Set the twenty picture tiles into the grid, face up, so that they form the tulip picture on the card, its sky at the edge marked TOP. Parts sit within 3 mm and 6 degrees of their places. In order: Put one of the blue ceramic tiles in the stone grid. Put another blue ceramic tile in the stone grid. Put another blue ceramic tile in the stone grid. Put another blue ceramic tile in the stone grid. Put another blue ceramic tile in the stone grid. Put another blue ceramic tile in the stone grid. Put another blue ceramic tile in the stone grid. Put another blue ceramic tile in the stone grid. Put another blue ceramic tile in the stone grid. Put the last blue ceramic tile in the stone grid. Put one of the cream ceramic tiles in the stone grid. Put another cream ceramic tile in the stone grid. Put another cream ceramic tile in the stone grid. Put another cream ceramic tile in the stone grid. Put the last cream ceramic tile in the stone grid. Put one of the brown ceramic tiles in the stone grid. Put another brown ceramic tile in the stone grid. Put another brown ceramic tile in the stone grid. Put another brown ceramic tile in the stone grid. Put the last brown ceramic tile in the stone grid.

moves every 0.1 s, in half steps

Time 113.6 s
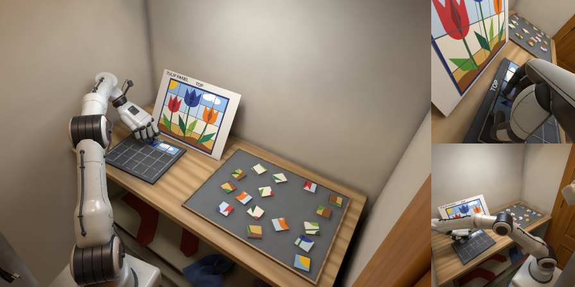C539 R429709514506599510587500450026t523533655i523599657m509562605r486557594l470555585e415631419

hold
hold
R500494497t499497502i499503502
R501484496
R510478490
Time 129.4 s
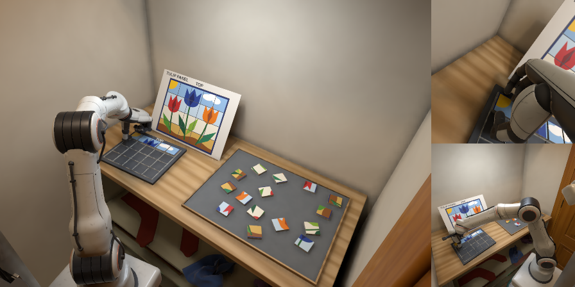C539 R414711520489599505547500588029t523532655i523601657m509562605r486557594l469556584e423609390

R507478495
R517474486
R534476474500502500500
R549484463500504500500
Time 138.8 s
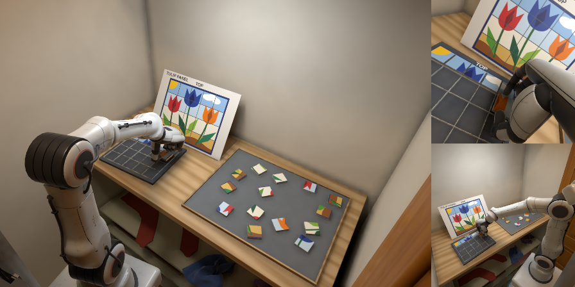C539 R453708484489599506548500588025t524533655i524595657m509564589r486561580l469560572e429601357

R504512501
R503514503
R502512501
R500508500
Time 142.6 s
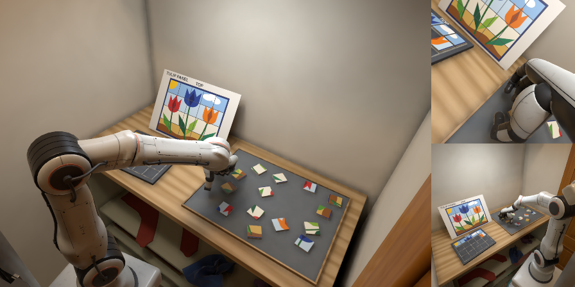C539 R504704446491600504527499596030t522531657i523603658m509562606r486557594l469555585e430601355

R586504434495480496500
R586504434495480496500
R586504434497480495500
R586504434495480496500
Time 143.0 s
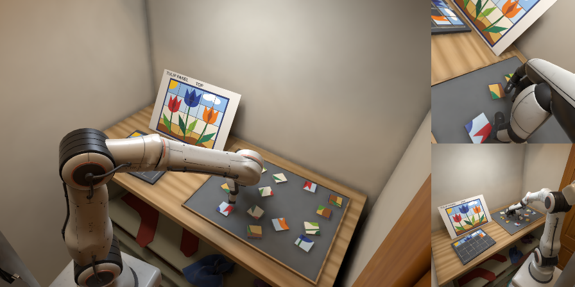C539 R526704430495600502510498599030t522531657i523603658m509562606r486557594l469555585e442602360

R586504434495482496500
R585504435495482496500
R585504435497480497500
R585506435498480496500
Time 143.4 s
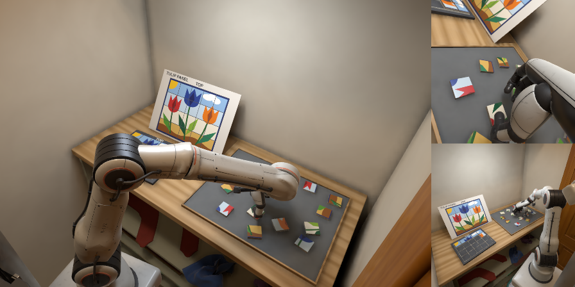C539 R545704416497600501495499600030t522531657i523603658m509562606r486557594l469555585e458607361

R579506439498482496500
R566508448497486497500
R550514461497490497500
R536518472497492497500
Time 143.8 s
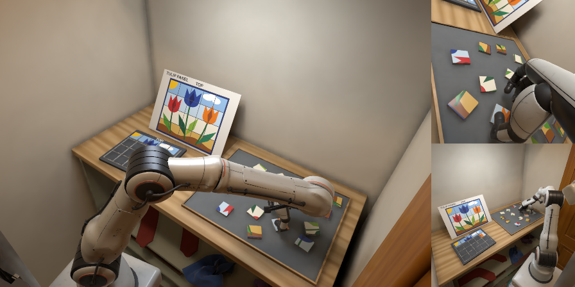C539 R560705404499600501484499599030t522531657i523603658m509562606r486557594l469555585e472613359

R521516484
R511510493498498499500
R503506497
hold
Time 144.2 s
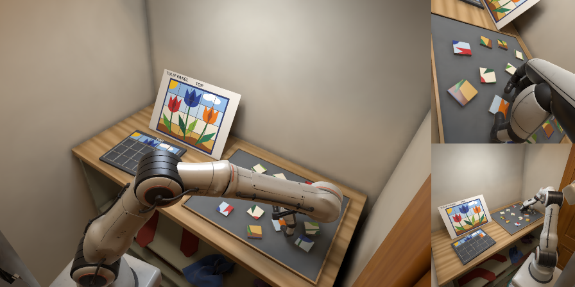C539 R563708402500600500482499598030t522531657i523603658m509562606r486557594l469555585e476615359

hold
hold
hold
hold
R496500502
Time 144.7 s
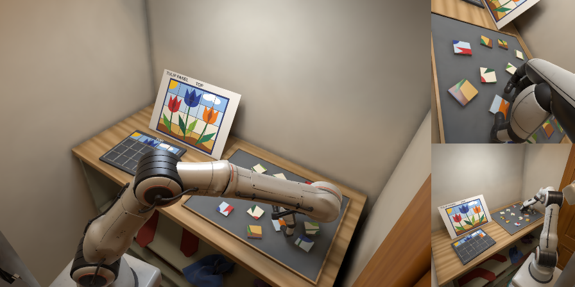C539 R563708402500600500482500598030t522531657i523603658m509562606r486557594l469555585e476615359

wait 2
R500502500
hold
R500504500
R499512502500498500500
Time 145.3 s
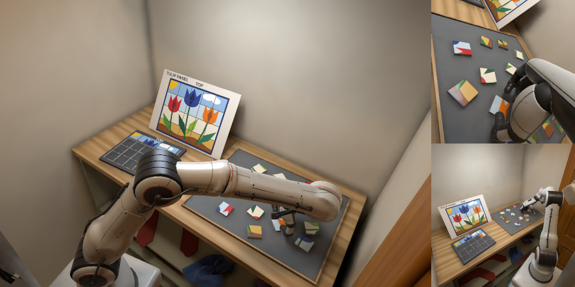C539 R563708402500600500482500598030t522531657i523603658m509562606r486557594l469555585e475615359

R499524502
R500526500
R500522500
R500516500
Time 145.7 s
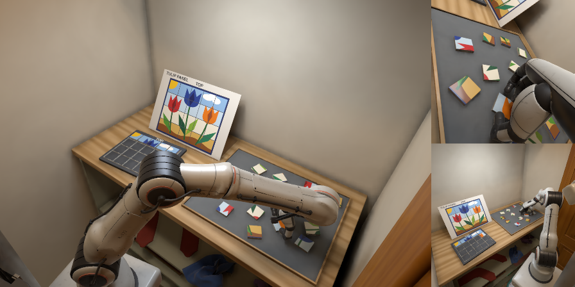C539 R563712402500600500481500598030t522531657i523603658m509562606r486557594l469555585e477616359

R498512499
R498506499
hold
hold
Rt501505497i501495498
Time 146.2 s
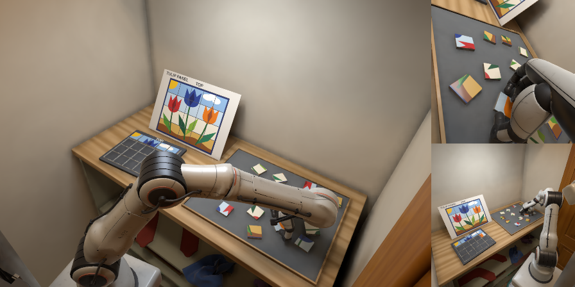C539 R563714402500600500481500598030t522531657i523603658m509562606r486557594l469555585e477616359

hold
hold
Ri500495500
Rt499497501i500499499
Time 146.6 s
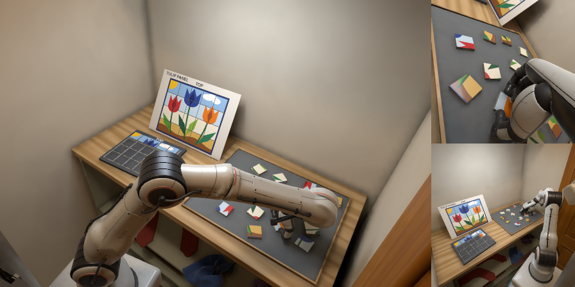C539 R563714402500600500481500598024t523535655i524597657m509562606r486557594l469555585e477616359

Rt500500501i501497499m500500498r500500498l501501498
R500498500t500502500m500499495r500500496l501501496
R500490500t501504498i501495499r500500496
R493480505t501504498m500500495r500500496l500500496
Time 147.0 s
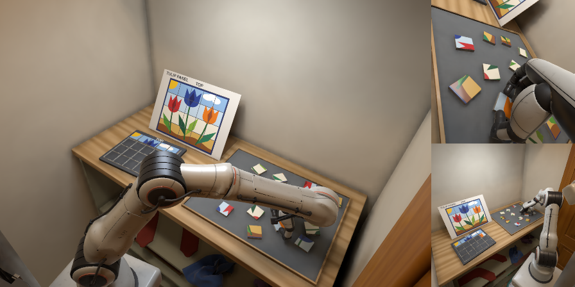C539 R563712402500600500481500598024t523534655i524596656m509561601r486557590l470556581e477616359

R483472512500502500500t501505498i501494499m500500495r500500496l500501497
R468470523500506500500t500506498i500494498r500500496l501501497
R451472534500508500500t500507498i500493498m500500496r500501496l501501497
R436478546500510500500i501492497m500500496r500501496l501501497
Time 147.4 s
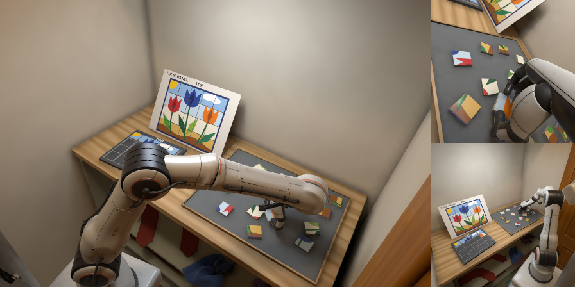C539 R555706408500600500486500599024t523534655i524596657m509561595r486557585l470557577e469611360

R422486557500512500500m500500496r500501496l500501497
R415494562500514500500m500501496l500501497
R410496565502514501500r499501497l500501497
R411498564502514501500
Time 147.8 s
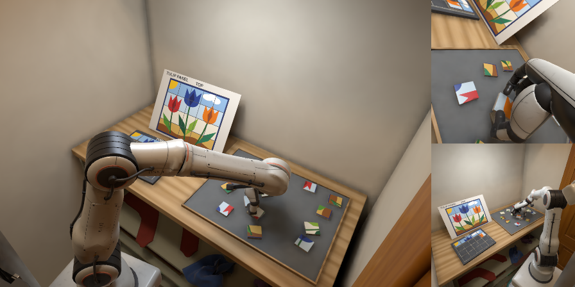C539 R536704422500600499497501600024t523534655i524596657m509562591r486558581l469559573e452605361

R411500564503514500500m500502498r499502498
R410500565503514500500
R412500565503514500500
R412500565502514501500r500502499
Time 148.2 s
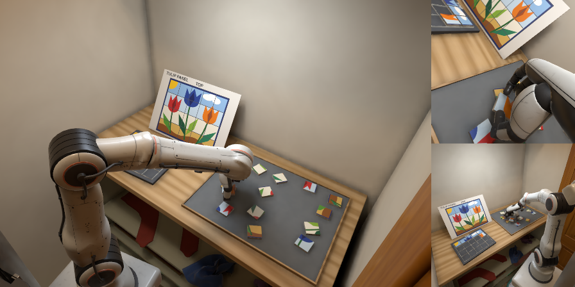C539 R519704434500600499507501600025t523534655i524596657m509564589r486560580l469559572e436602358

R411500564502514501500
R411500564503514500500
R411500564503514500500
R412500565503512500500
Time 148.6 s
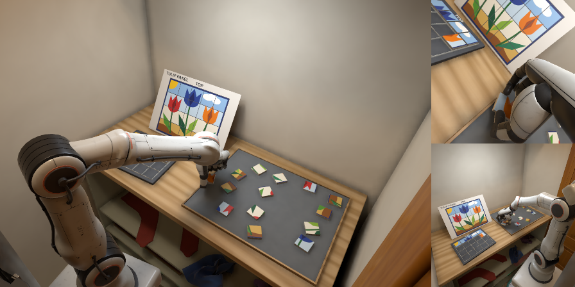C539 R499704448500600499518501598025t523534655i524596657m509564589r486561579l469559572e426601352

R411500567503512500500
R412500565503514500500
R416500560502514501500
R419500560502512501500
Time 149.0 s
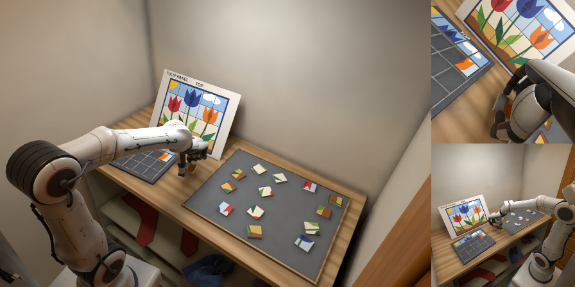C539 R478704463500600499529501596025t523534655i524596657m509564589r486561579l469559572e424601348

R422500560504512501500
R422500557504512501500
R422500557502512501500
R420500559502512501500
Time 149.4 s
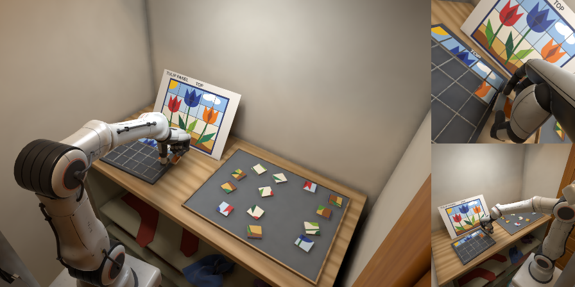C539 R461704476501600499538500592025t523534655i524596657m509564589r486561579l469559572e427601351

R422502557502512501500
R423504556502512501500
R436508546502510501500
R451514534503508503500
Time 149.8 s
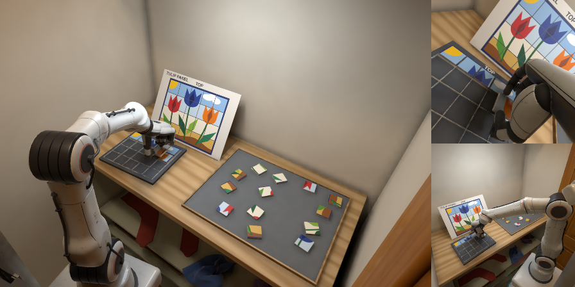C539 R447705486501600499545500589025t523534655i524596657m509564589r486561579l469559572e428601359

R468516523503506503500
R484514513
R493508505
R497504500
